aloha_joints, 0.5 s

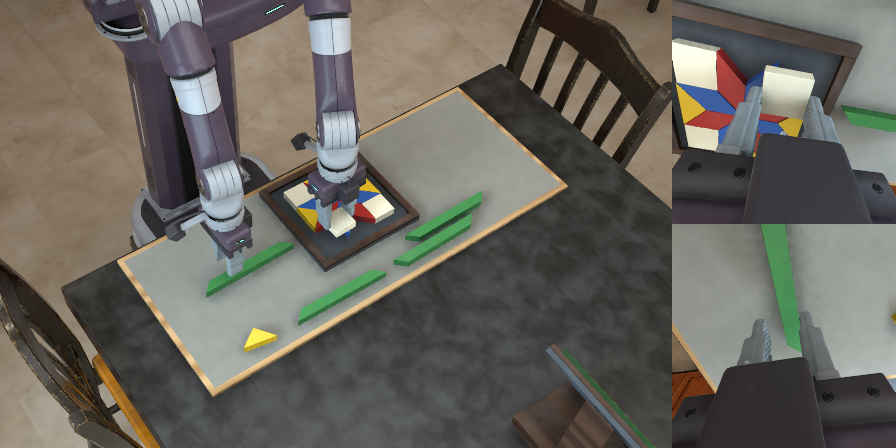R joints 9 46 30 76 1 28 -101, 490 -252 60, -1 1 -100, 100 2 -1, 31. L joints -27 59 21 57 -1 44 30, 519 -39 73, 0 2 -100, 4 -100 -2, 44. Torso joints 735. Base. Camera 1433 -734 1488, -50 38 -78, 58 82 3
[-0.467, 1.023, 0.367, 0.991, -0.023, 0.761, 0.519, 0.46, 0.149, 0.803, 0.524, 1.329, 0.020, 0.491, -1.761, 0.33, 0.735, 0.000, 0.000, 0.000]

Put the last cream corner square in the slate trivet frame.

[-0.493, 1.066, 0.354, 0.956, -0.012, 0.763, 0.513, 0.40, 0.171, 0.840, 0.517, 1.296, 0.007, 0.489, -1.772, 0.33, 0.735, 0.000, 0.000, 0.000]
